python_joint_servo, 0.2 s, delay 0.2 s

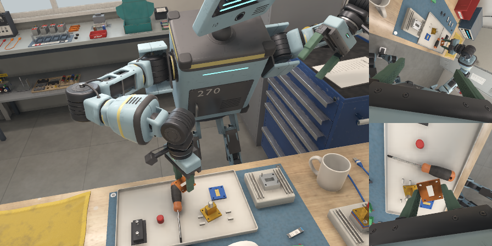R joints 129 47 -98 105 -81 89 -58, 498 -232 103, 0 0 -100, -91 -42 0, 47. L joints 164 62 -100 113 -40 68 -112, 403 173 364, 16 -69 -71, 17 -69 70, 110. Torso joints 411. Base. Camera 1041 -293 740, -78 11 -61, 20 98 -7
right.servo_j([2.246, 0.816, -1.705, 1.824, -1.417, 1.560, -1.007])
right.gripper.move(0.047)
left.servo_j([2.857, 1.090, -1.748, 1.979, -0.696, 1.195, -1.950])
left.gripper.move(0.110)
torso.move(0.411)
base.move(0.000, 0.000, 0.000)

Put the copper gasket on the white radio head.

right.servo_j([2.241, 0.558, -1.690, 1.721, -1.389, 1.541, -0.684])
right.gripper.move(0.043)
left.servo_j([2.858, 1.091, -1.747, 1.979, -0.695, 1.195, -1.950])
